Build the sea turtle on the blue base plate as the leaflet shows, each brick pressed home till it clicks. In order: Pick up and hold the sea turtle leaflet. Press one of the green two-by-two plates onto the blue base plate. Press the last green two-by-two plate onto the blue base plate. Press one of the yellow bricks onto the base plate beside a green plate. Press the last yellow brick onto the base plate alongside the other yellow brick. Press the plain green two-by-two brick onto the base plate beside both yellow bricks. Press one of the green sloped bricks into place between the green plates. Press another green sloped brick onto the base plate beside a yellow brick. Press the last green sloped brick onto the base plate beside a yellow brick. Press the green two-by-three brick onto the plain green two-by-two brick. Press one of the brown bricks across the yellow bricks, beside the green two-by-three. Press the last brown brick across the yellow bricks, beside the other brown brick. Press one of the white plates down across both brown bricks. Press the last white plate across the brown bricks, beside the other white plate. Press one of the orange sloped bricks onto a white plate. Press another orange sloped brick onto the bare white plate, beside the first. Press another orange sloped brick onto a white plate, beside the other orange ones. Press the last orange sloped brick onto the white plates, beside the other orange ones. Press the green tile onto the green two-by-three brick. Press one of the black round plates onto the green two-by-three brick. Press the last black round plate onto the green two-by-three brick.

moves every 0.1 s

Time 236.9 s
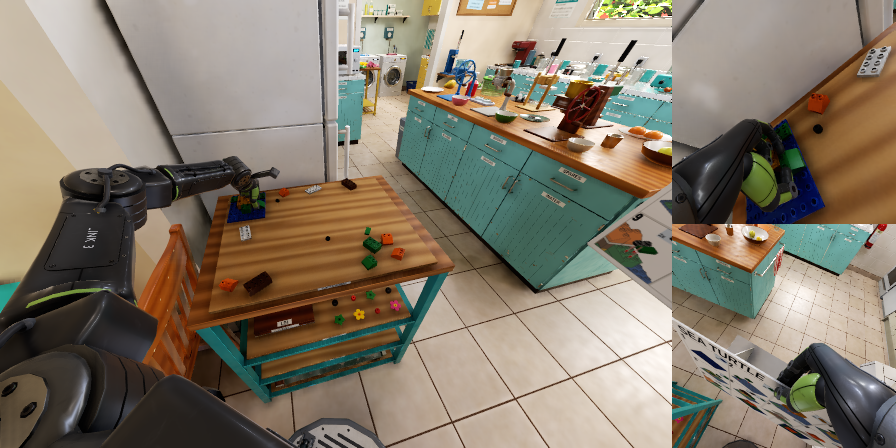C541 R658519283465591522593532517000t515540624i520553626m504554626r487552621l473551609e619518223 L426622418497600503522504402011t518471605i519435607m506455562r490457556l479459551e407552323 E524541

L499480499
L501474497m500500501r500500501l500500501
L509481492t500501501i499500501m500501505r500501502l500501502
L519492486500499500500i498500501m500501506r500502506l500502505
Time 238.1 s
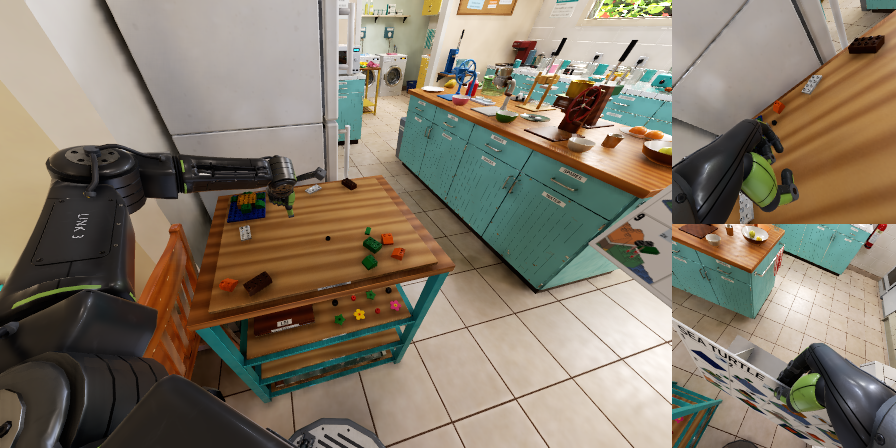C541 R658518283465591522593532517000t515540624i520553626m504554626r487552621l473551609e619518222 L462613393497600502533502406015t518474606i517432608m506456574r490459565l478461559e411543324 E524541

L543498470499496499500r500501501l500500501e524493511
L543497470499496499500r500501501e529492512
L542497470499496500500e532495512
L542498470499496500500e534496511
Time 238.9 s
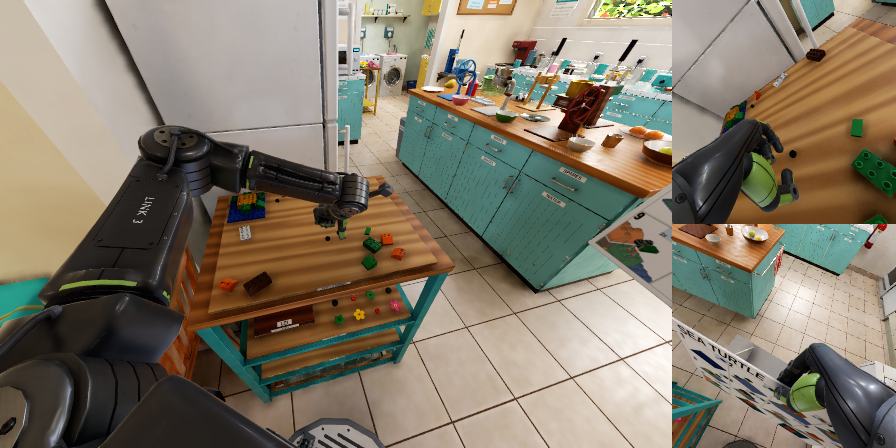C541 R658519283465591522593532517000t515540624i520553626m504554626r487552621l473551609e618518222 L499612367498600500544501410015t518474606i517432608m506456574r490460566l478461559e438539333 E524541

L543497470499496499500e544501503
L541498471499496499500e543503501
L535500475499496499500e538503499
L527502480499497499500e533502497
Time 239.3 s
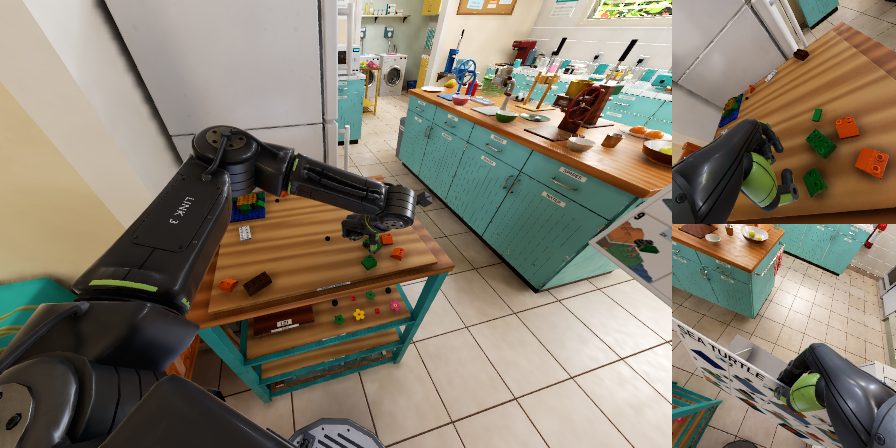C541 R658519283465591522593532517000t515540624i520553626m504554626r487552621l473551609e618518222 L517612355499600499549499413015t518474606i517432608m506456574r490460566l478461559e456540334 E524541

L517504487e521504498
L507506493
L501504498
L498502500500500500500
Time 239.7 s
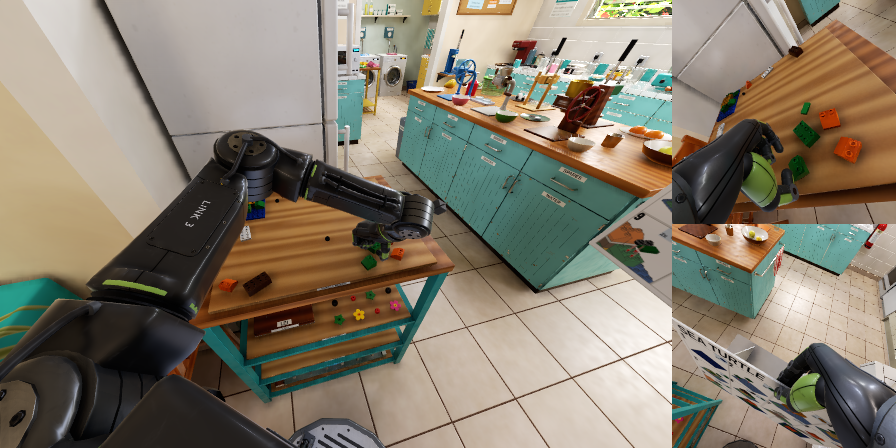C541 R658519283465591522593532517000t515540624i520553626m504554626r487552621l473551609e618518222 L522614351499600498550499414015t518474606i517432608m506456574r490460566l478461559e461542333 E524541

hold
hold
hold
hold
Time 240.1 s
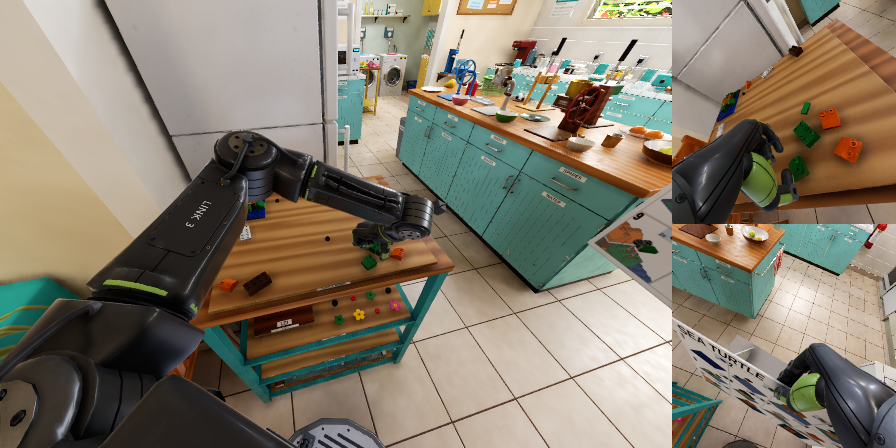C541 R658519283465591522593532517000t515540624i520553626m504554626r487552621l473551609e618518222 L522614352499600498550499414015t518474606i517432608m506456574r490460566l478461559e461542333 E524541

hold
L497499500
hold
hold
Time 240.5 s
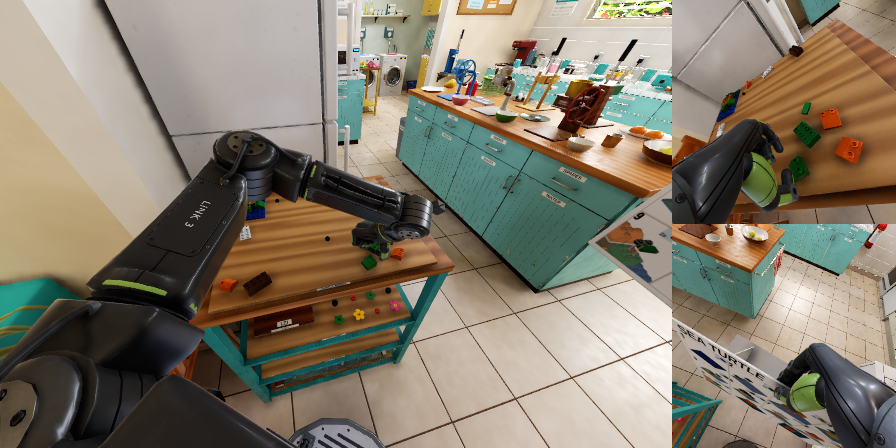C541 R658519283465591522593532517000t515540624i520553626m504554626r487552621l473551609e618518222 L522614352499600498550499414015t518474606i517432608m506456574r490460566l478461559e461542333 E524541

hold
L500508500501500499500
L501517500502501499500
L501519500
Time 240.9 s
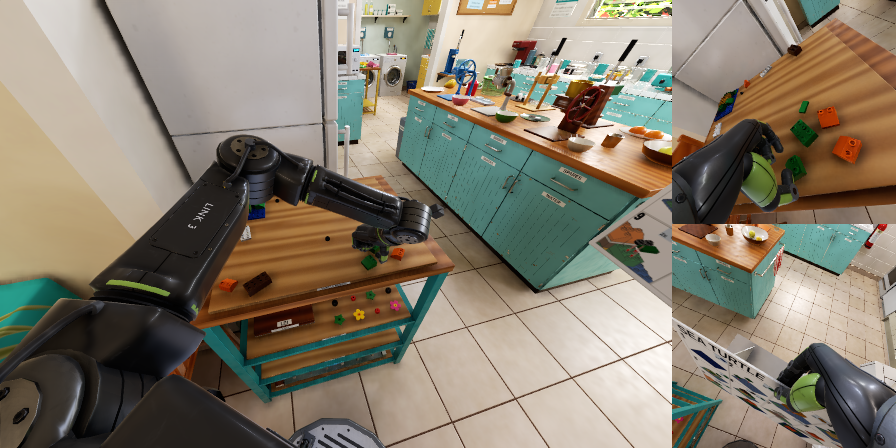C541 R658519283465591522593532517000t515540624i520553626m504554626r487552621l473551609e618518222 L522618352500600499550499413015t518474606i517432608m506456574r490460566l478461559e462544333 E524541

L500516500
L499511500
L498507499
hold
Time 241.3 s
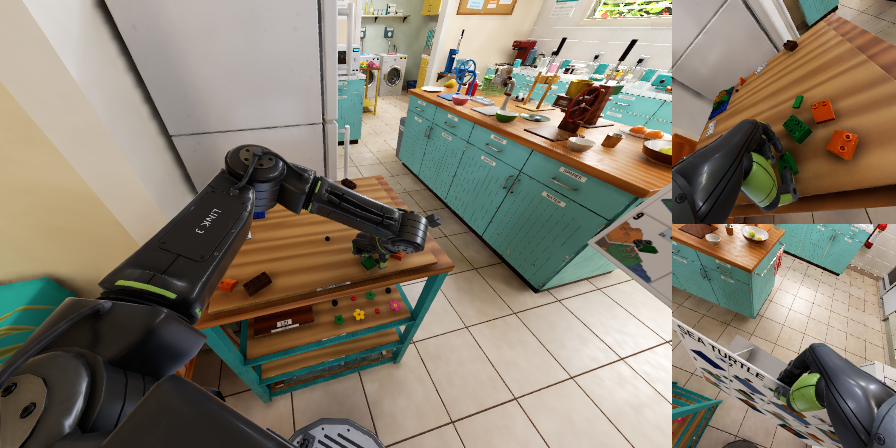C541 R658519283465591522593532517000t515540624i520553626m504554626r487552621l473551609e618518222 L522623352500600500549500413015t518474606i517432608m506456574r490460566l478461559e463548333 E524541

hold
hold
Lt500495501i500505500
L499499500
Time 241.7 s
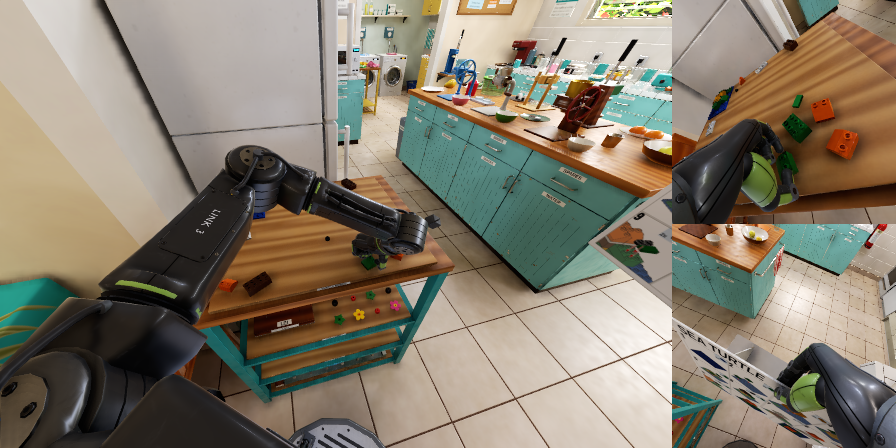C541 R658519283465591522593532517000t515540624i520553626m504554626r487552621l473551609e618518222 L522624352500600500549500413013t518473606i517433608m506456574r490460566l478461559e463548333 E524541

L499500500t500496500i501505500
Lt499502499i500501499
Lt500499498i500503498m500500499r500500499l501500499
Lt500497498i500504498m500500497r500500497l501500497
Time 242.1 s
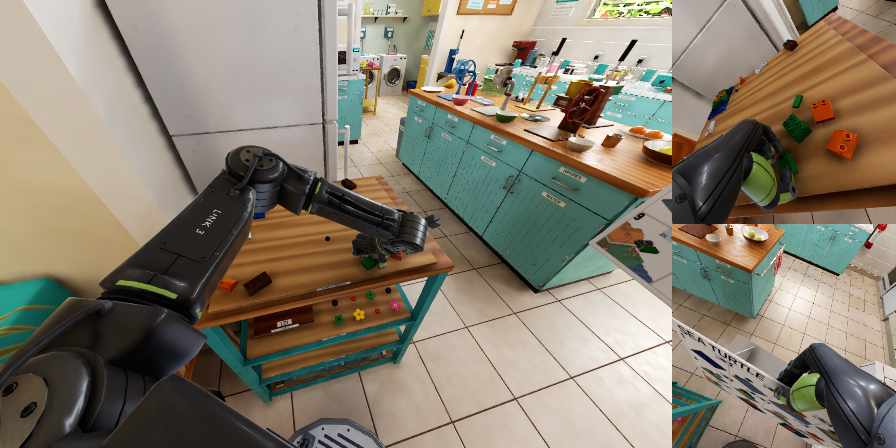C541 R658519283465591522593532517000t515540624i520553626m504554626r487552621l473551609e618518222 L522624352500600500549500413011t517472606i518436607m506456574r490460566l478461559e463548334 E524541

hold
L499500499t501496499i501505499m500500497r500500497l501500497
Lm500500497r500500497
L499501499i501505498m500500497r500500497l500500498
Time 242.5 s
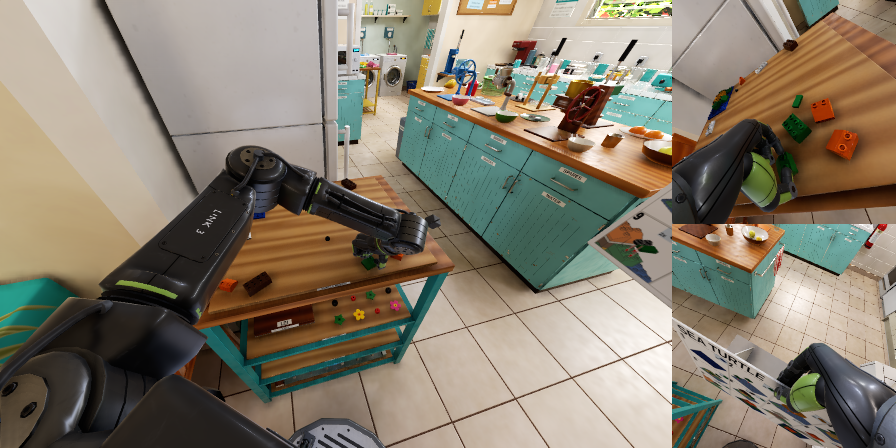C541 R658519283465591522593532517000t515540624i520553626m504554626r487552621l473551609e618518222 L522624352500600500549500413010t517471606i518435608m506456570r490460562l479461556e463548334 E524541

Lm500500497r500500497l500500498
hold
Lt500496498m500500497r500499497l500499498
hold
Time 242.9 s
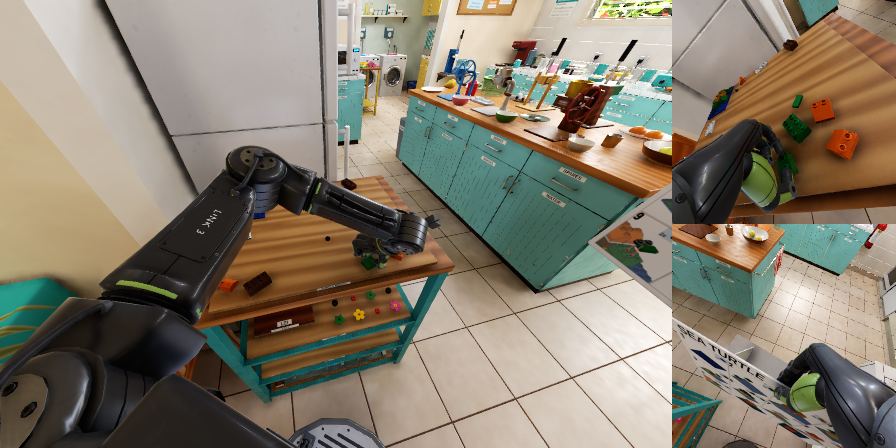C541 R658519283465591522593532517000t515540624i520553626m504554626r487552621l473551609e618518222 L522624352500600500549500413010t517471606i518435607m506456567r490460559l479460553e463548334 E524541

Lm500500497l500499498
hold
Lm500499498r499499499l500499499
L496496500
L493487502
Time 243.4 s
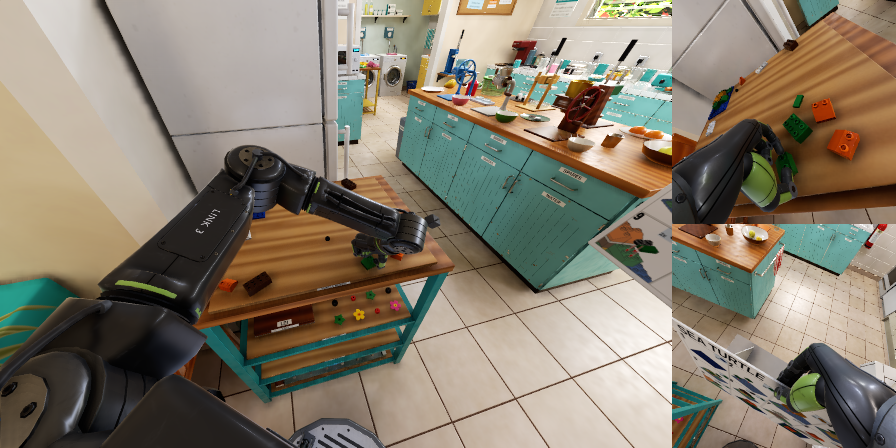C541 R658519283465591522593532517000t515540624i520553626m504554626r487552621l473551609e618518222 L522623352500600500549500413011t517471606i518435608m506455563r490459556l478458551e462548334 E524541

L482482508r500498499e483486501
L466485516501502500500e467486502
L456491521501504500500e457489501
L453495523500504500500
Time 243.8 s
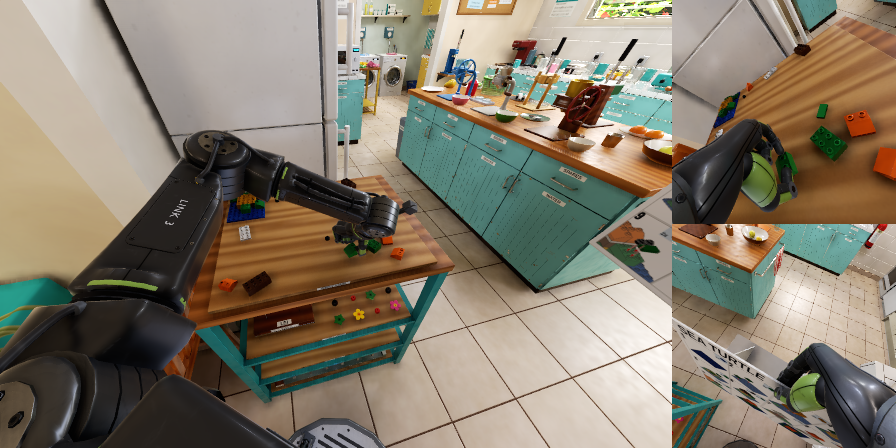C541 R658518283465591522593532517000t515540624i520553626m504554626r487552621l473551609e618518222 L507617360500600501546501411011t517471606i518435608m506455563r490457556l478458551e449542334 E524541

L454495523500504500500
L454495523500503500500
L454496522500503500500e458499492
L454496522500503500500e458497489
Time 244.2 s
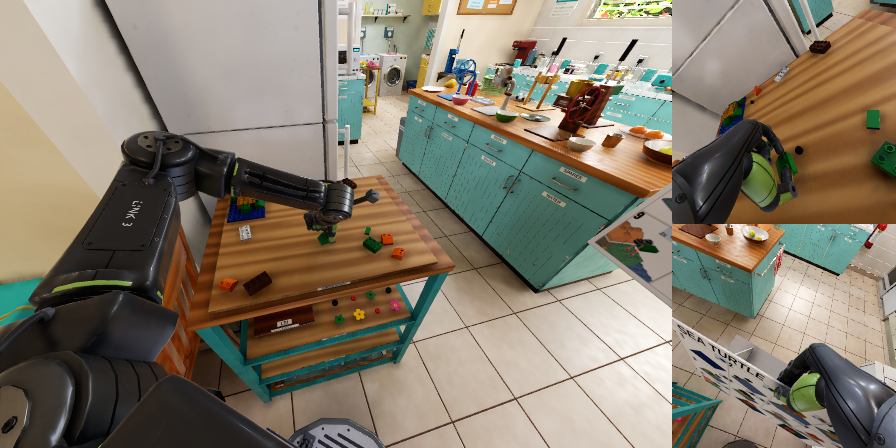C541 R658519283465591522593532517000t515540624i520553626m504554626r487552621l473551609e618518222 L488616370500600500542500409011t517471606i518435608m506455563r490457556l478458551e429542332 E524541

L454496522500504500500e460499487
L453496523500504500500e461502485
L454496523501503500500e466503485
L454496523501503500500e468504484
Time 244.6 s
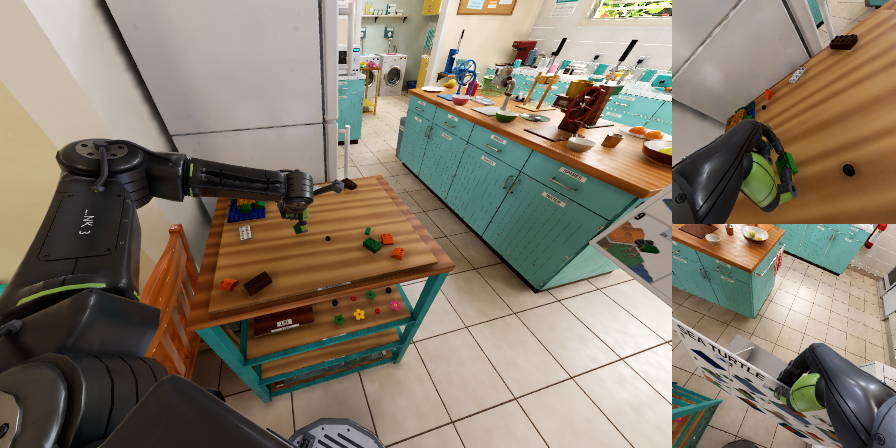C541 R658518283465591522593532517000t515540624i520553626m504554626r487552621l473551609e619518222 L469615380500600500537500407011t517471606i518435608m506455563r490457556l478458551e413542325 E524541

L454496523500503500500e471505484
L454495523500503500500e474504484
L454496522501504500500e478504485
L454496522501504500500
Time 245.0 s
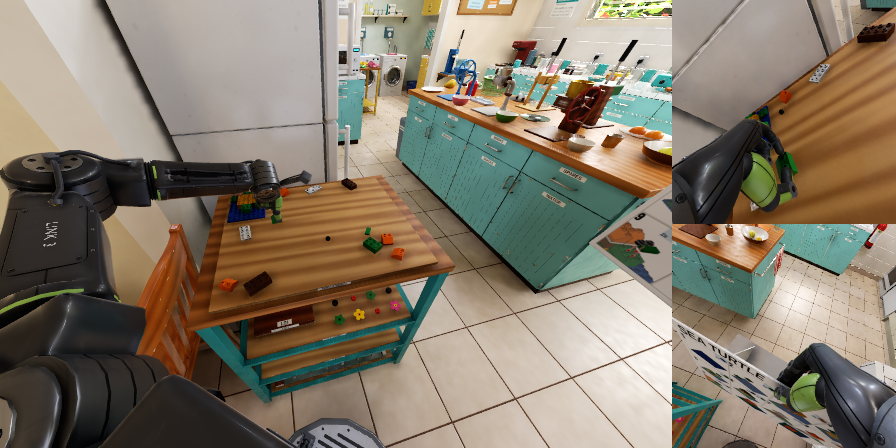C541 R658519283465591522593532517000t515540624i520553626m504554626r487552621l473551609e619518222 L451613389500600500532500405011t517471606i518435608m506455563r490457556l478458551e401543318 E524541

L454496522500503500500
L455496523500503500500
L455496523501503500500
L454495522501503501500
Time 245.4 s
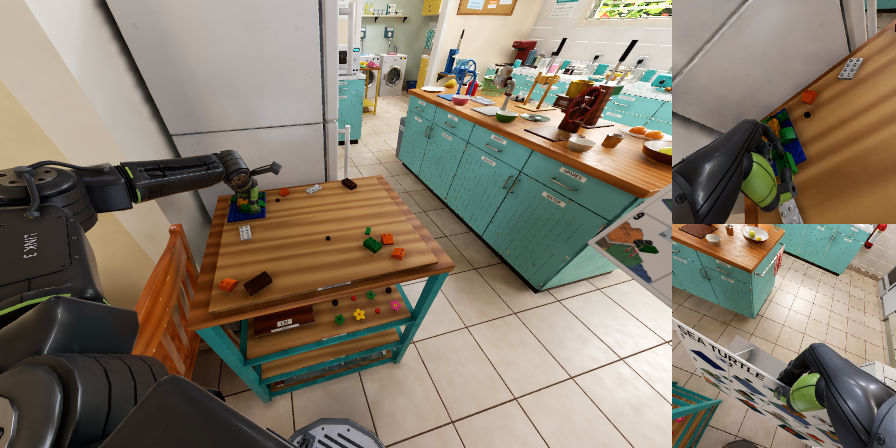C541 R658518283465591522593532517000t515540624i520553626m504554626r487552621l473551609e619518222 L432612400500600500527500404011t517471606i518435608m506455563r490457556l478458551e395546314 E524541

L454496522501504501500e497502498
L454496522500504500500e501499501
L458496521500503500500
L465498517501503500500
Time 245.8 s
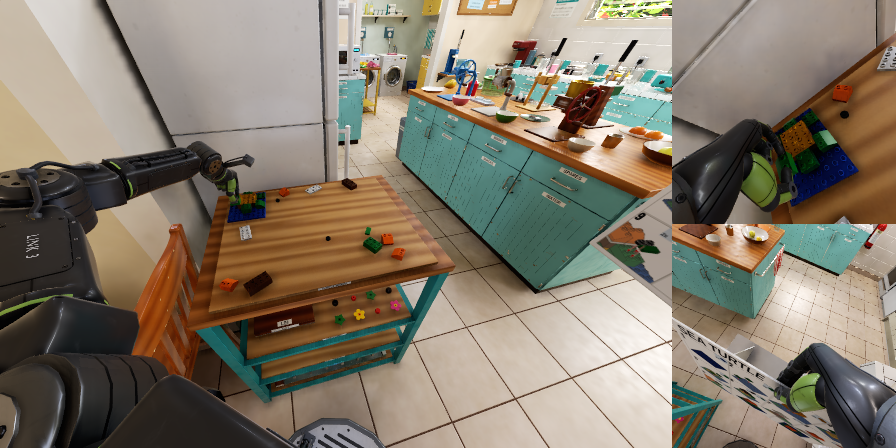C541 R658518283465591522593531517000t515540624i520553626m504554626r487552621l473551609e619518222 L411611410500600500522500402011t517471606i518435608m506455563r490457556l478458551e395547313 E524541

L476502512
L487505506501501501500
L495505502
L498503499
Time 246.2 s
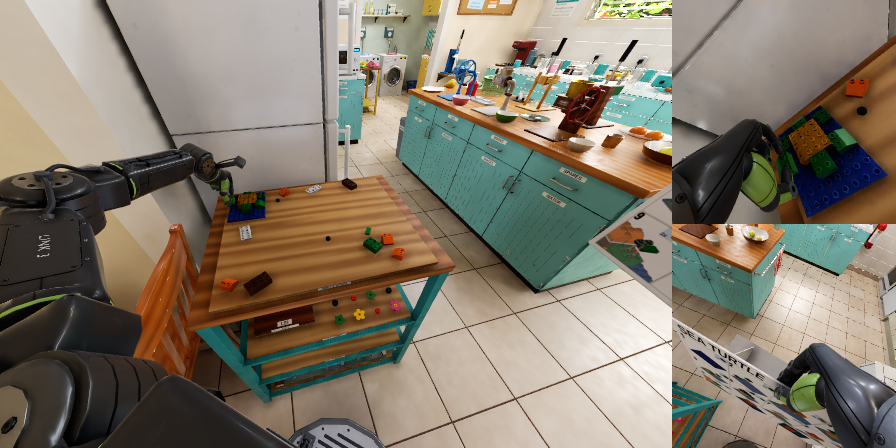C541 R658518283465591522593532517000t515540624i520553626m504554626r487552621l473551609e619518222 L406613413499600500520501402011t517471606i518435608m506455563r490457556l478458551e396549315 E524541

hold
hold
hold
hold
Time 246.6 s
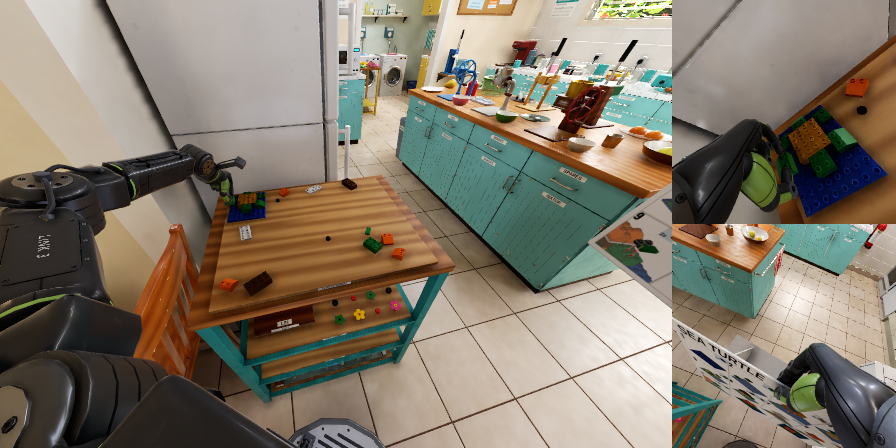C541 R658518283465591522593531517000t515540624i520553626m504554626r487552621l473551609e619518222 L406613413499600501520501402011t517471606i518435608m506455563r490457556l478458551e396549315 E524541

hold
L501498499
hold
hold
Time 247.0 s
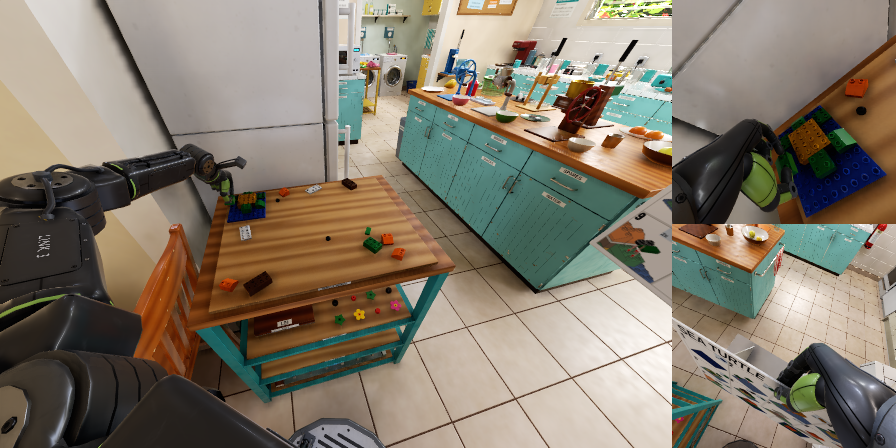C541 R658518283465591522593532517000t515540624i520553626m504554626r487552621l473551609e619518222 L406613413499600501520501402011t517471606i518435608m506455563r490457556l478458551e396549315 E524541

L500499498
hold
L499500499
L499503500499500499500
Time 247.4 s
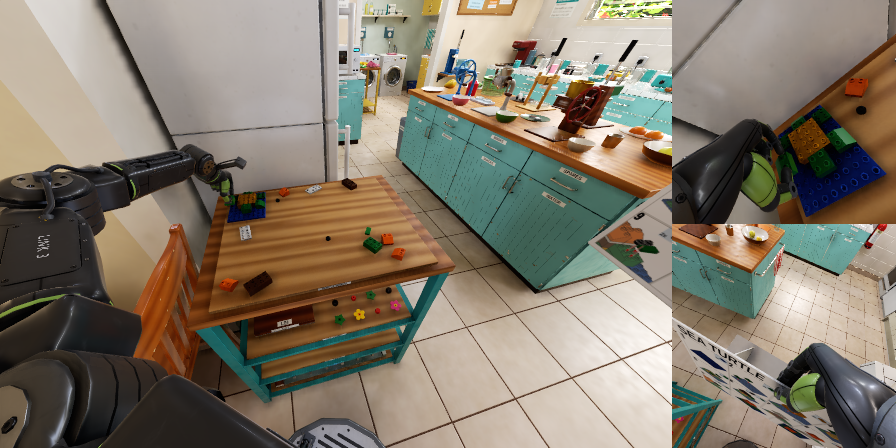C541 R658518283465591522593532517000t515540624i520553626m504554626r487552621l473551609e619518222 L406613413499600500520501402011t517471606i518435608m506455563r490457556l478458551e396549315 E524541

L500508501499500498500
L500512500
L499514499
L500511499
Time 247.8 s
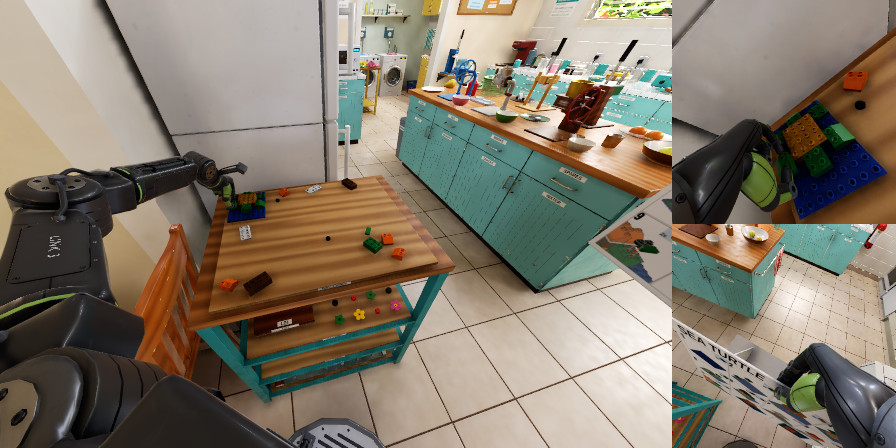C541 R658518283465591522593532517000t515540624i520553626m504554626r487552621l473551609e619518222 L406619413501600499520499402011t517471606i518435608m506455563r490457556l478458551e397551316 E524541

L500506499
L500502499
L501501499
L501500499
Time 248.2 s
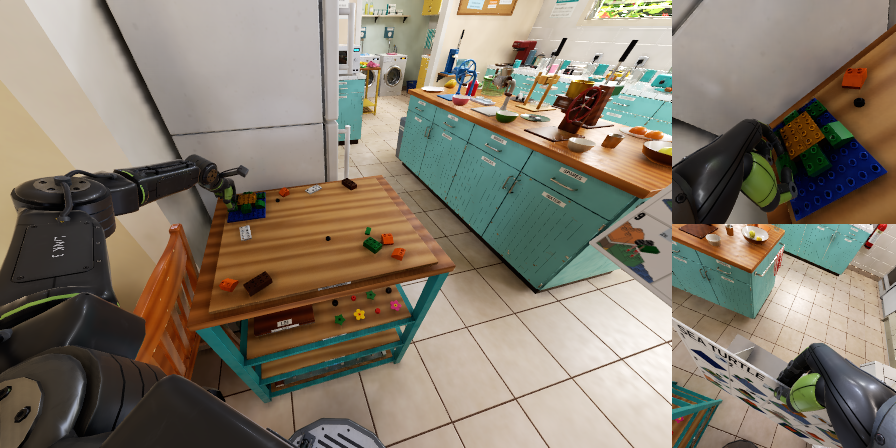C541 R658518283465591522593531517000t515540624i520553626m504554626r487552621l473551609e619518222 L406621413501600500520500402011t517471606i518435607m506455563r490457556l478458551e398552316 E524541

hold
hold
L500500499
L500501499
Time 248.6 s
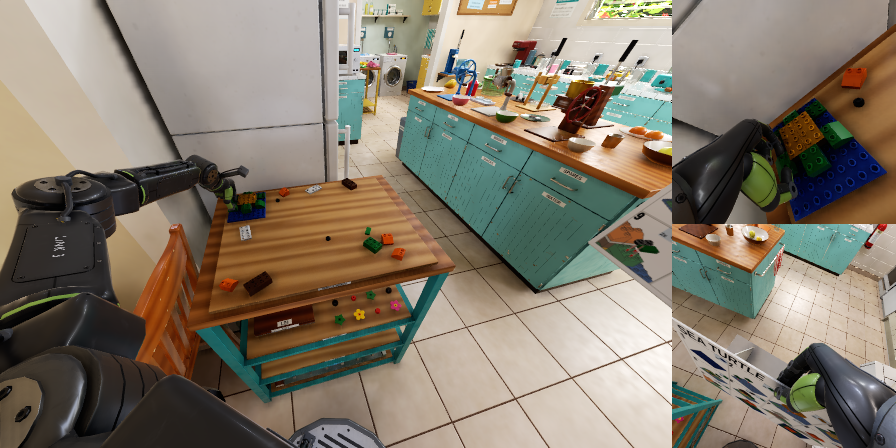C541 R658518283465591522593532517000t515540624i520553626m504554626r487552621l473551609e619518222 L406621413501600500520500402011t517471606i518435607m506455563r490457556l478458551e398552316 E524541

hold
L499501498
hold
hold
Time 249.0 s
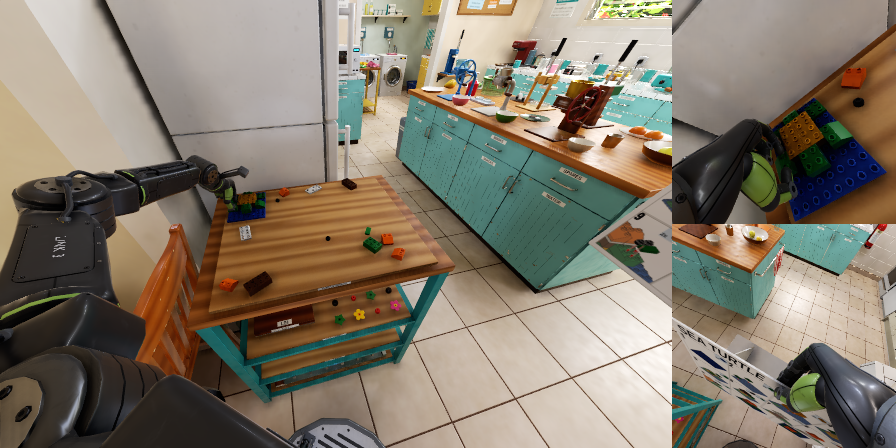C541 R658518283465591522593532517000t515540624i520553626m504554626r487552621l473551609e619518222 L406621413501600500520500402011t517471606i518435607m506455563r490457556l478458551e398552317 E524541

L499502499t500493497i501509497m500500501r500500501
L499505499t501488495i502513495
L499508498t501487494i502514494
L499510498m500500499
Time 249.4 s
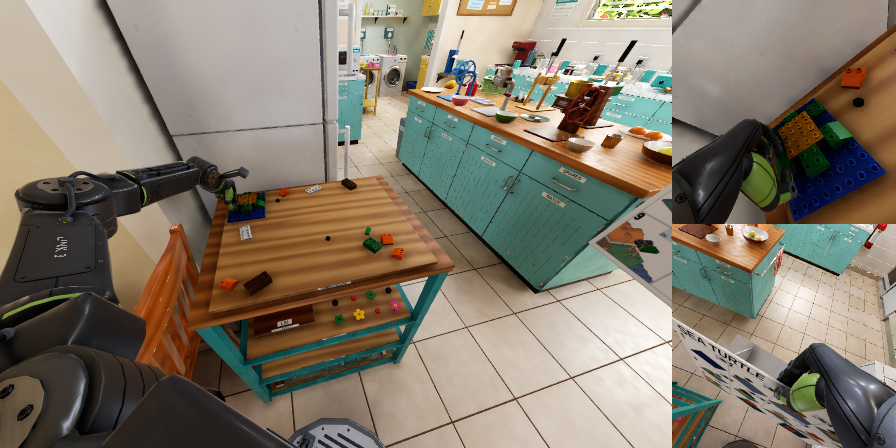C541 R658519283465591522593532517000t515540624i520553626m504554626r487552621l473551609e619518223 L406622414501600501520500402011t517471606i518435607m506455564r490457557l478458551e398552317 E524541

L499513499r500500499
L499514498
L499516498
L499518498
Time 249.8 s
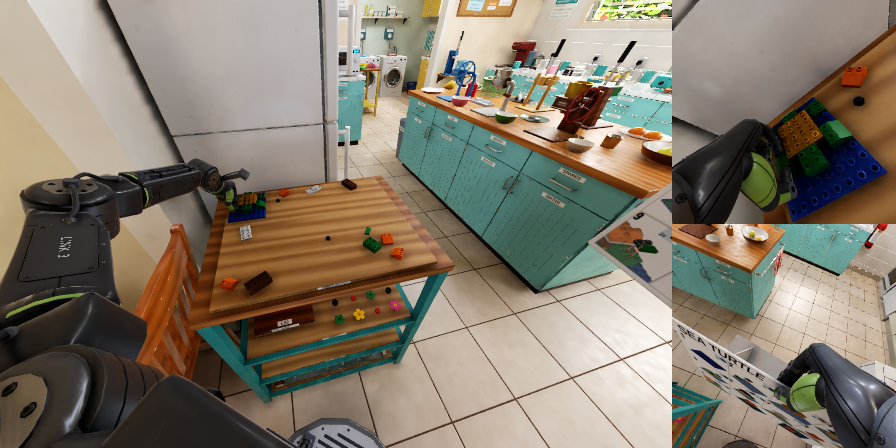C541 R658519283465591522593532517000t515540624i520553626m504554626r487552621l473551609e618518224 L406623415501600502521501402011t517471605i518435607m506455563r490457556l478458551e398553318 E524541

Rm500497498r501499500 L499518498
hold
L499517499497500501500
Rt501518493m500497499r500497499
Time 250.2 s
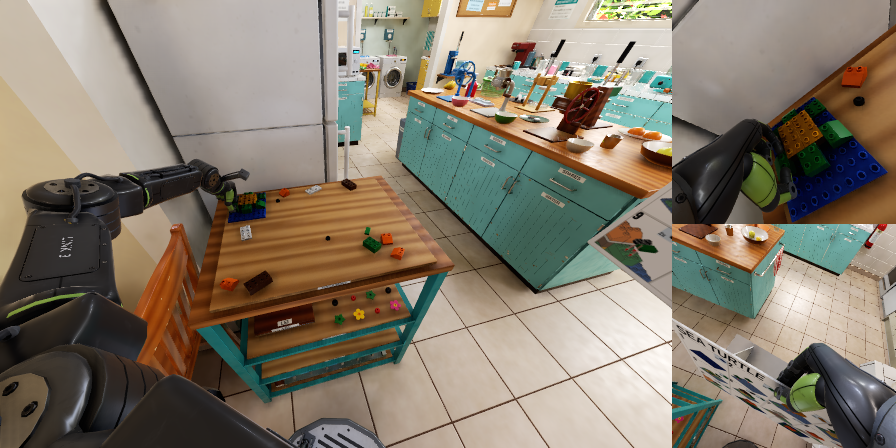C541 R658519284465591522593532517000t515540624i520553626m504554625r487552622l473551609e618518224 L406623415501600502521501402011t517471605i518435606m506455563r490457556l478458551e398553319 E524541

hold
L499513499t501493498i501508498
L499506499t500499500i500501500
L499499499t500502500i500499500
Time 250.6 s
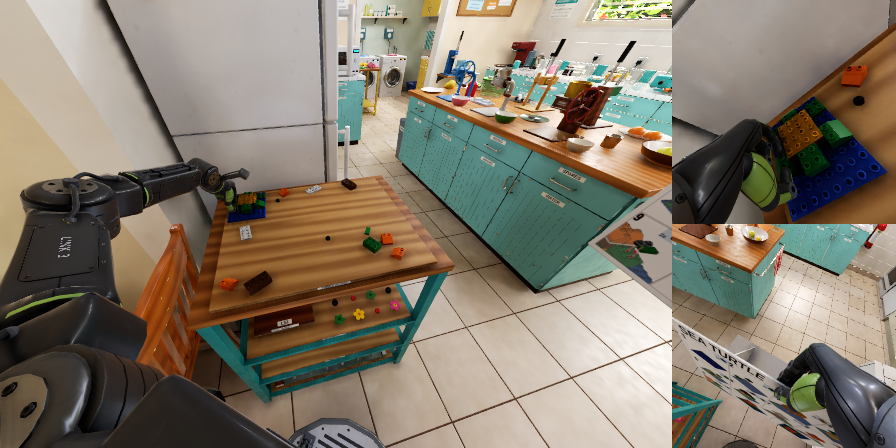C541 R658518283465591522593532517000t515540624i520553626m504553625r487552622l473551609e619518223 L406622414501600500521500402011t517471605i518435606m506455563r490457556l478458551e398553318 E524541

L500493499
L500485499
L500476498
L499478498i500499501m500501505r500502503l500500502
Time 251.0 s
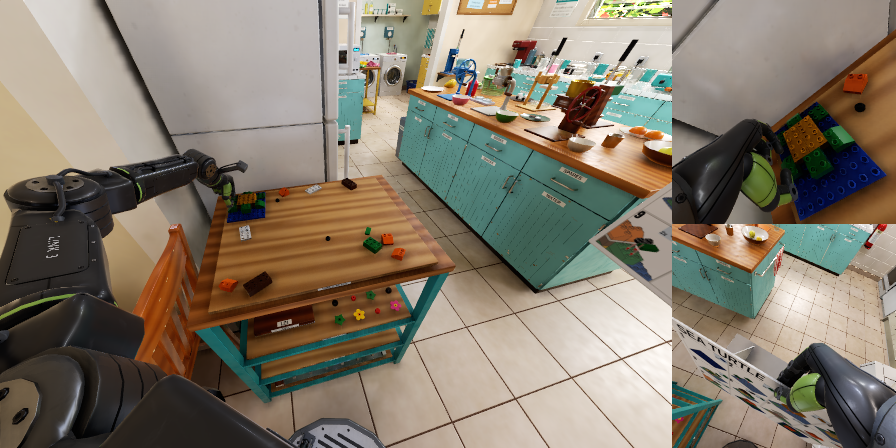C541 R658518283465591522593532517000t515540624i520553626m504553625r487552622l473551609e619518222 L406617413500600499521499402013t517473605i518434606m506455563r490457556l478458551e397551316 E524541

L500488499t500501501m500502507r500502506l500501503
Lm500502508r500502506l501503504
Li499499501m500500506r500500502l501502505
Lm500499504r500500502l500500503
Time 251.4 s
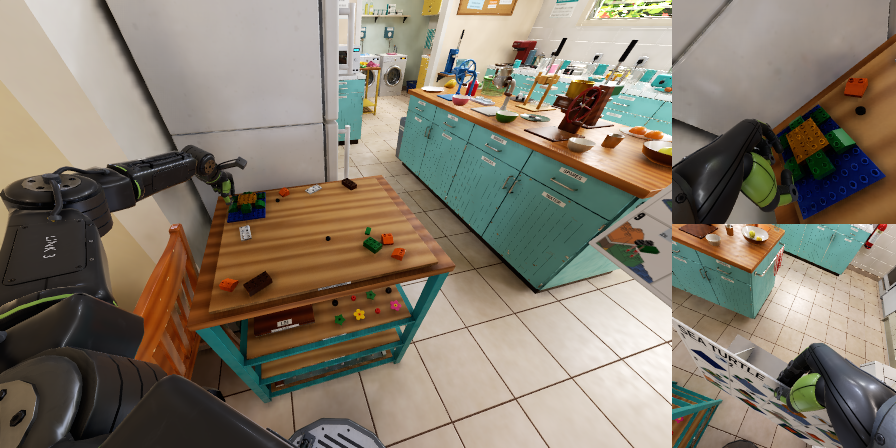C541 R658518283465591522593532517000t515540624i520553626m504553625r487552622l473551609e619518222 L406615414501600499521499402014t517474606i517433608m506457572r490459562l479461557e397550316 E524541

Li500499500r500500502l500500503
L501498497t499506501i499494500
L510497494502499499500t499508501i499492500m500500501r500500502
L521497490503498499500r500500502l500500501
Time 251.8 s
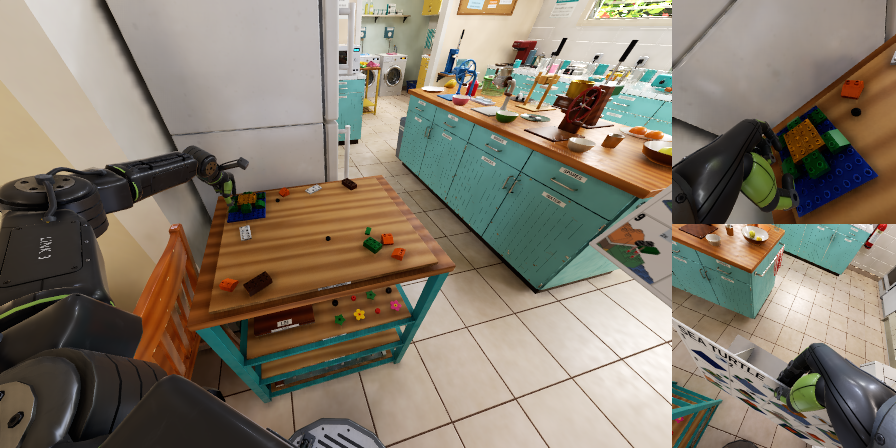C541 R658518283465591522593532517000t515540624i520553626m504553625r487552622l473551609e619518222 L409614412501600501522501402024t516480607i516426608m506456574r490460564l478461559e396550315 E524541

L534497485502496500500t500503500r500500502e498492498
L544497482500493500500
L549497481499493500500
L549497480499493500500
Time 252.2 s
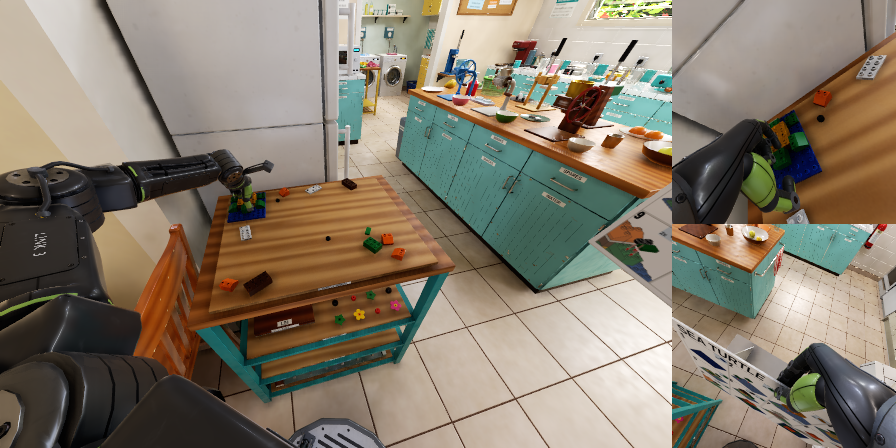C541 R658518283465591522593532517000t515540624i520553626m504553625r487552622l473551609e619518222 L428614405501600502530501405027t516482607i516424608m506456574r490460566l478461559e396547315 E524541

L549497480500493500500
L548498480500494500500e517493513
L548499481499494499500e522490515
L549498481499494499500
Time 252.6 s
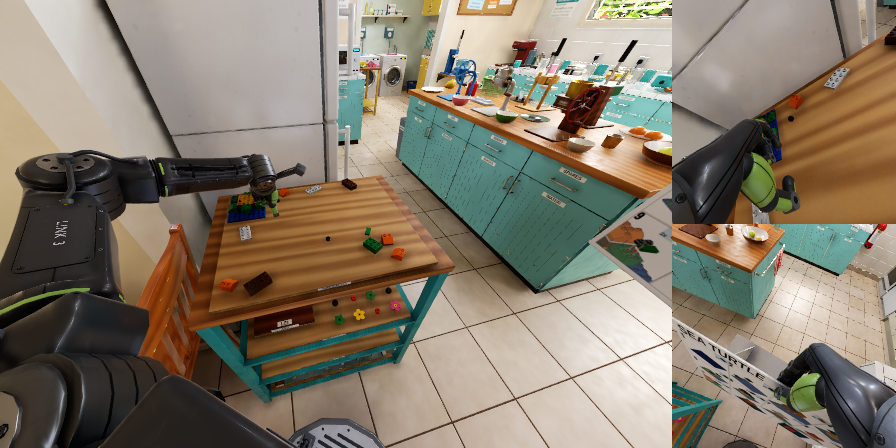C541 R658519283465591522593532517000t515540624i520553626m504553625r487552622l473551609e619518222 L447613398501600502538501408027t516482607i516424608m506456574r490460566l478461559e403544320 E524541

L548498480499493500500
L548497480500493500500
L548498481500494500500
L547498481499494500500e538494516
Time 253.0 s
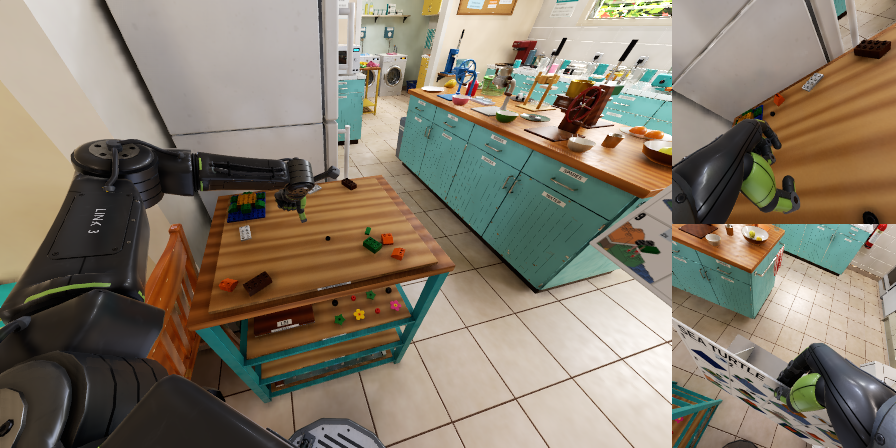C541 R658518283465591522593532517000t515540624i520553626m504553625r487552622l473551609e618518222 L470612388500600502548501412027t516482607i516424608m506456574r490460566l478461559e416542327 E524541

L548498481499494500500e542493515
L548497481499494500500e543496513
L547498481499494500500e544500511
L547498481500494500500e544500508
